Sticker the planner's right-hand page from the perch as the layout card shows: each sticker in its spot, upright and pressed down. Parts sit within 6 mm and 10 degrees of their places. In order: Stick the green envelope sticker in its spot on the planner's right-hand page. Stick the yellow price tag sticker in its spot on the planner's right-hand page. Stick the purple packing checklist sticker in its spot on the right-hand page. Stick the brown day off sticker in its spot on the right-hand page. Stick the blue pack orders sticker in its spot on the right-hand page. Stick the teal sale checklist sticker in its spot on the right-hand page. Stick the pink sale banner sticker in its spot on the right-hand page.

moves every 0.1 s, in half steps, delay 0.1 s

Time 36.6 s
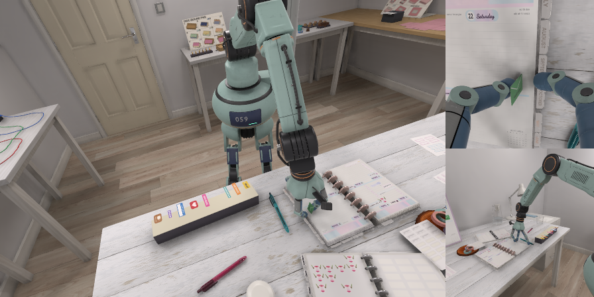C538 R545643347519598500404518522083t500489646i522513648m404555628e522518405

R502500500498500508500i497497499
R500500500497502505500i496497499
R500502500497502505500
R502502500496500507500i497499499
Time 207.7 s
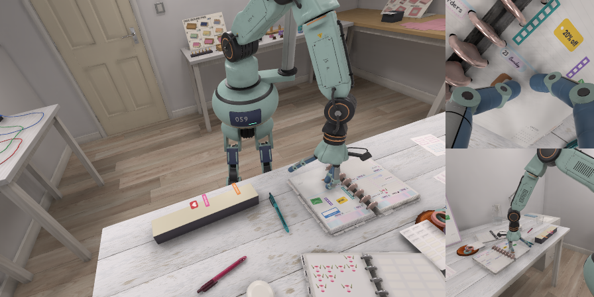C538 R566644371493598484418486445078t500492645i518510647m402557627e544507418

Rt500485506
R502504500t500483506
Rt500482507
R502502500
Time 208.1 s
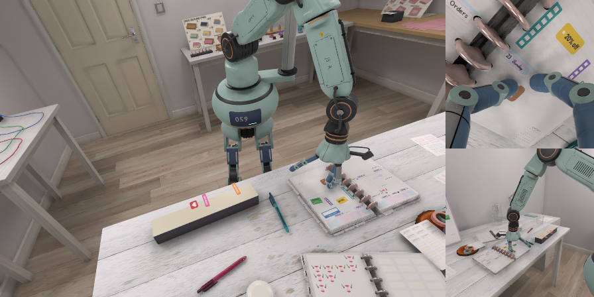C538 R567643371493598484418486445081t500488646i518510647m402557627e545507418

R500484502500498500500
R494462501498494498500t500488504
R476446499495488497500t500502499
R457440499491480494500t500511496
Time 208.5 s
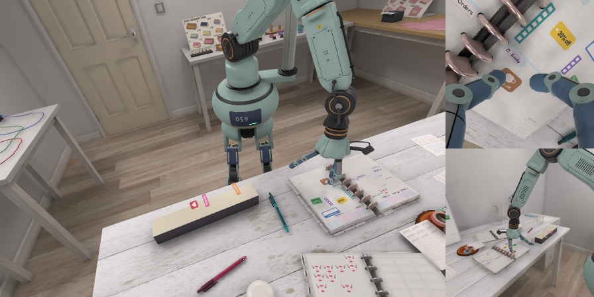C538 R566637371495598483419486443090t500474652i518510647m402557627e543504420

R439442497487476493500t500512496
R427450498487474495500t500508497
R415460498487474495500
R406470498487476495500t500502499
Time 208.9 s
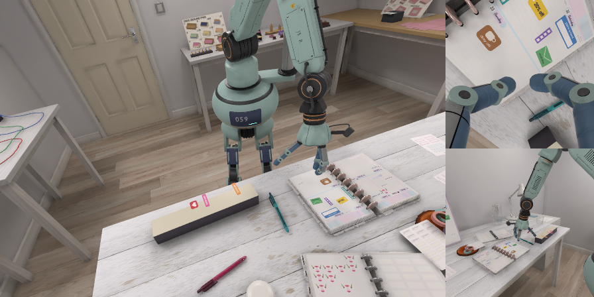C538 R552625370503596473431483430082t500487647i518510647m402557627e532491427

R390480498484476497500
R376488497484478499500
R367494497484480499500
R369498498484484499500
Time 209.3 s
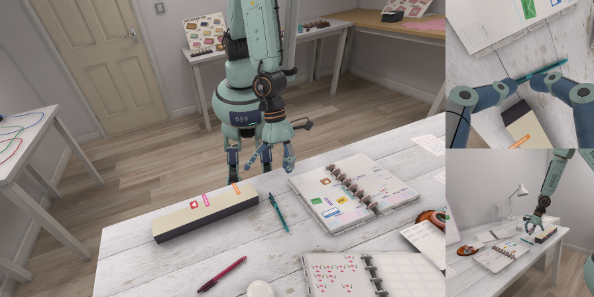C538 R527621370512592463443476421081t500488647i518510647m402557627e516485430

R370500496482486500500
R370500496479486502500
R369502498477486501500
R374504497477488503500
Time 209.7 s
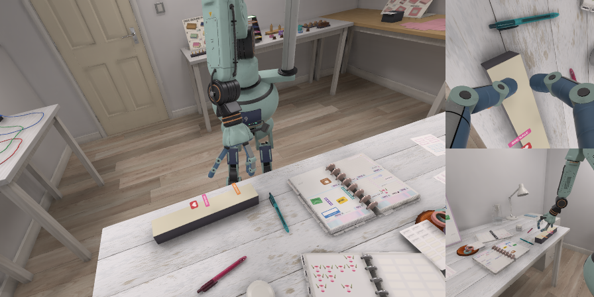C538 R499621369517586452453464419081t500488647i518510646m402557627e499486430

R382510497477488503500
R390516496477486503500
R402526497479488504500
R416532498481488504500
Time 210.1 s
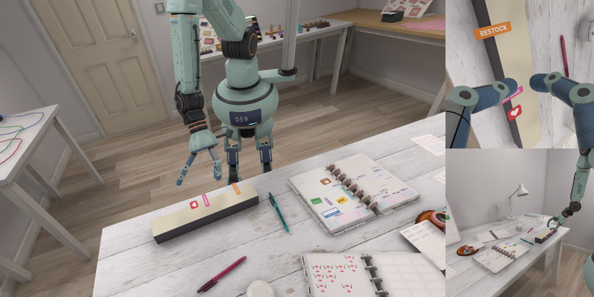C538 R473624369522577440462450422081t500488647i518510646m402557627e480492428

R439530499485490503500
R459526499489494502500
R480514500
hold
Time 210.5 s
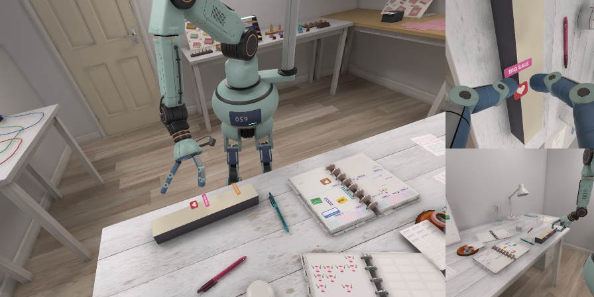C538 R461630368525571434468442425081t500488647i518510646m402557627e467502427

R500500500500500500500
hold
hold
R502522500
R502542502
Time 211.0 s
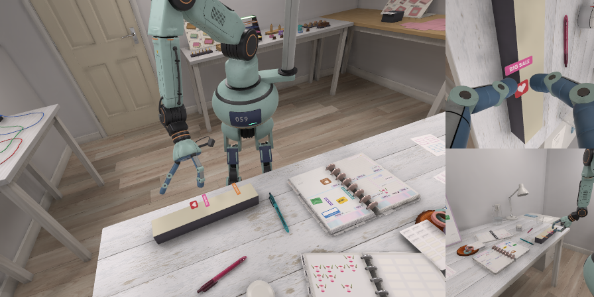C538 R461630368525571434468442425081t500488647i518510646m402557627e466502427

R500544500
R500536498
R504524493
R505512487
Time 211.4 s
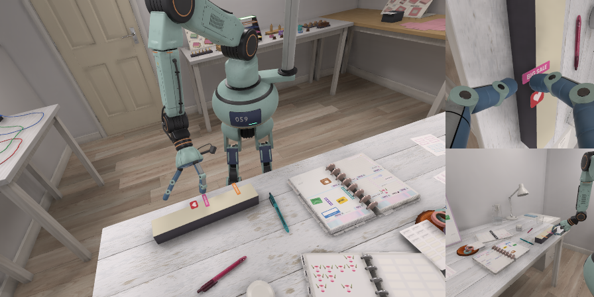C538 R461638368525571434468442425081t500488647i518510646m402557627e463510423

R505502485
R505496485
R504490491498500500500
R502486498496500499500
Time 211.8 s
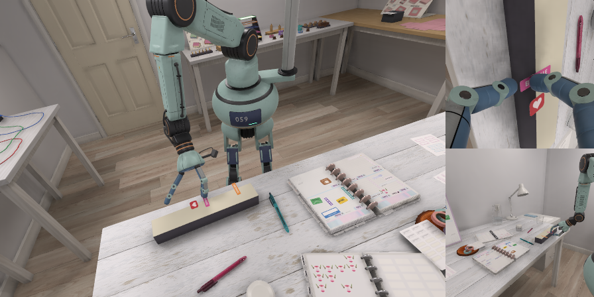C538 R462640365525571434468442425081t500488647i518510646m402557627e465511421

R502484502496500499500
R502486500496500499500
R502492500
R500496500
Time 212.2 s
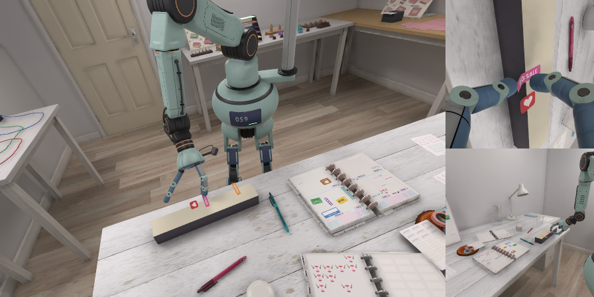C538 R463636365525569432468440427081t500488647i518510646m402557627e465509422

hold
hold
Rt500504500i492496501
hold
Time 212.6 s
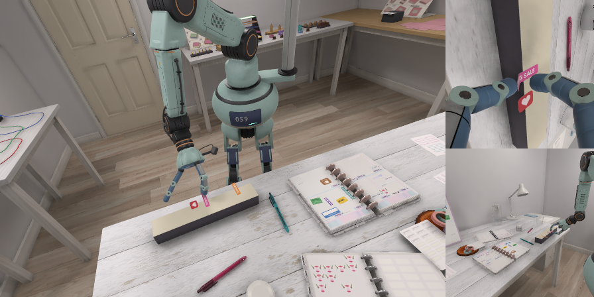C538 R463636365525569432467440427081t500488647i518510646m402557627e465509422

Ri491495500
Ri493496499
hold
Ri498499499
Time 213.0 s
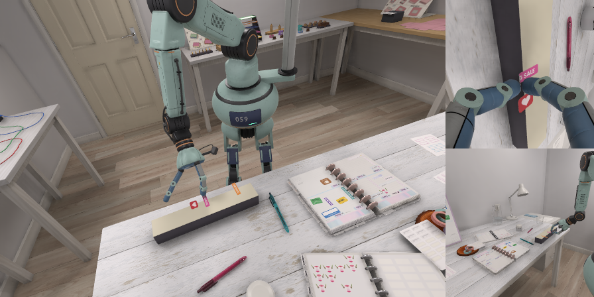C538 R463636365525569432467440427071t500492647i509505647m402557627e465509422

Ri498499499
hold
Ri497498498
Ri496497498
Ri495497497
hold
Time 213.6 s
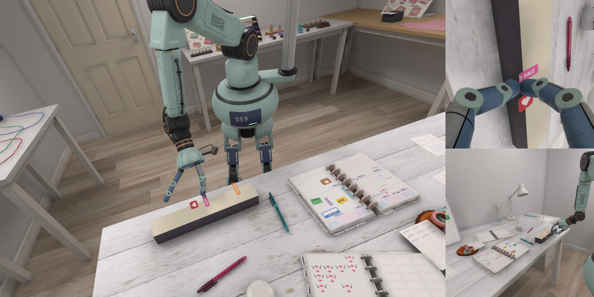C538 R463636365525569432467440427070t500492647i507504647m402557627e465509422

R500498500t500500499
R501488496t500501499i496497498
R504476493i497497499
R507468487t500503499i499498500
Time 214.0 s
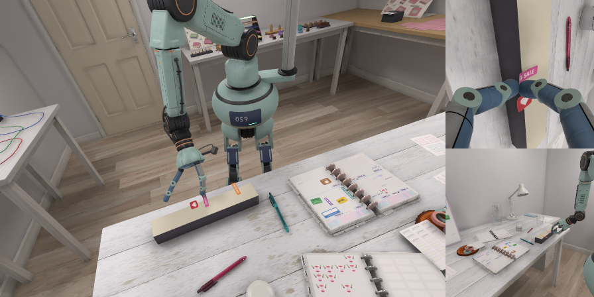C538 R463635364525569432467440427070t500491647i506504646m402557627e466508423

R508466481i500498500
R506464481t500505499i501499500
R503464486
R503478495
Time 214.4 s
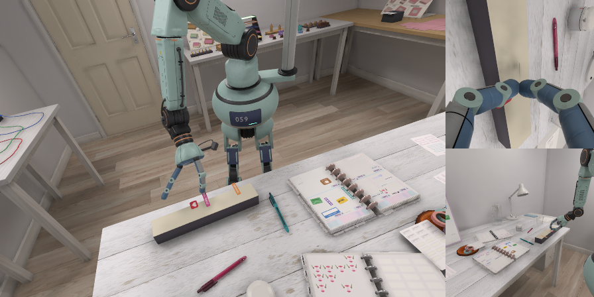C538 R464627361525569432467440427070t500492647i506504647m402557627e470502425

R502492498
hold
hold
Rt500492500i509505500
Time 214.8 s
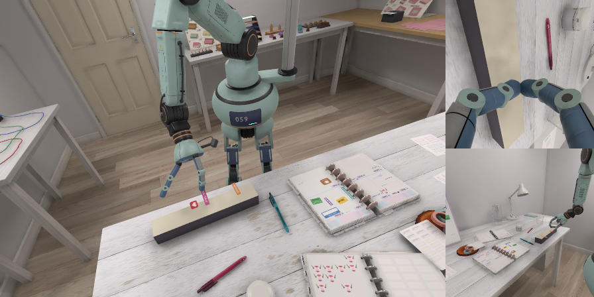C538 R464624360525569432467440427069t500493647i507505647m402557627e471500426

Rt500488500i508505500
Rt500489499i508505500
Rt500489499i506504500
Rt500496500i503502501
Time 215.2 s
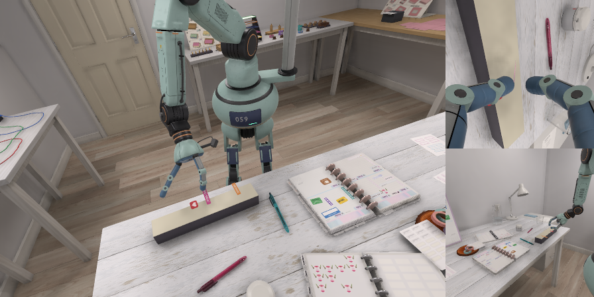C538 R464624360525569432468440427082t500483647i514509647m402557627e471500426

Rt500504502
Rt500511502
hold
Ri499499500
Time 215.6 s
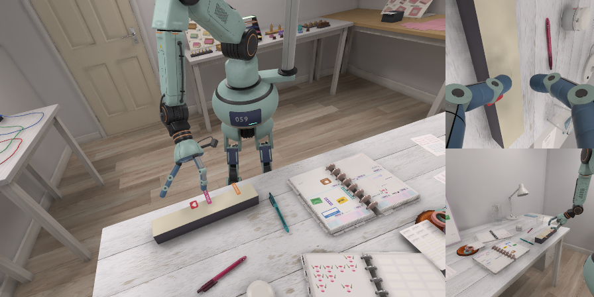C538 R464624360525569432468440427084t500484648i517511648m402557627e471500426

hold
hold
R521488498506502501500
R546476496511506505500
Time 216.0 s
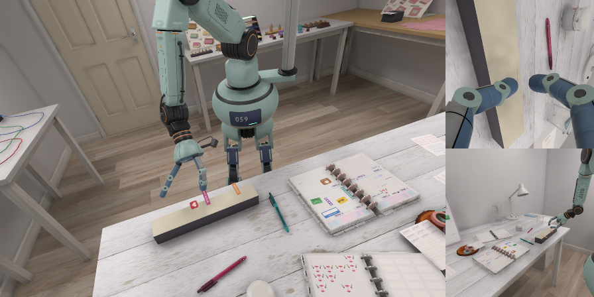C538 R464624360525569432467440427079t500489648i517510648m402557627e471500426

R574470492519510506500
R597470488525514508500
R611476488527516508500
R617486489525518506500
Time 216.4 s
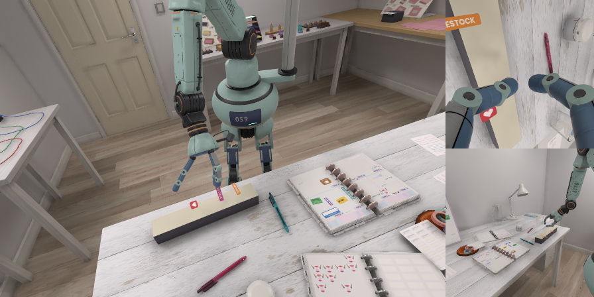C538 R479619359517578440464448422079t500489648i516510648m402557627e486491428

R620492487523522505500
R618496487522526503500
R615498488520530502500
R613500488518534502500
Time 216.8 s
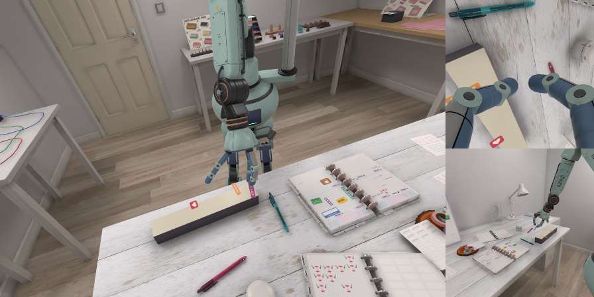C538 R505617356506588453452461421079t500489648i516510648m402557627e505486429

R615502488515540499500
R611502490511544498500
R605500490508548500500
R601500489506548499500
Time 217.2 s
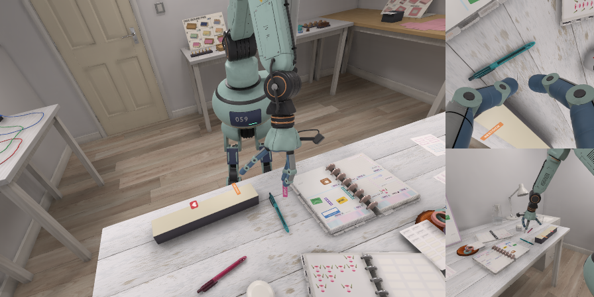C538 R529617353493593463431469435079t500489648i516510648m402557627e520489427

R601504489504550499500
R594508490502552498500
R586512490502550498500
R580516491500550498500
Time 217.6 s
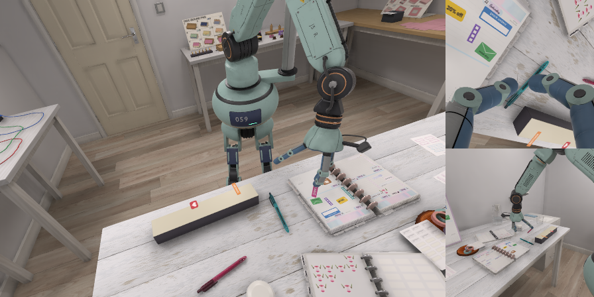C538 R551618352481594472411472465079t500489648i516510648m402557627e534496423

R572524491500550500500
R563530491500548500500
R559534492498546502500
R551536493498544502500
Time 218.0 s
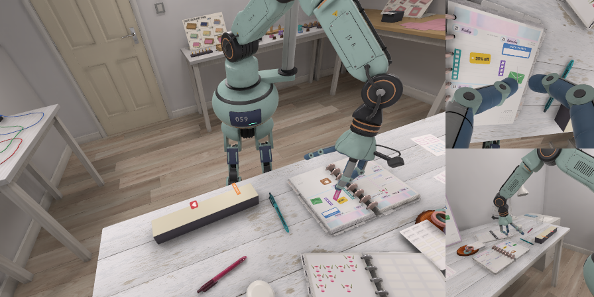C538 R566623350473595482404473500079t500489648i516510648m402557627e546509418

R538534496500534502500
R523526497500524500500
R513512499498512500500
R504504499
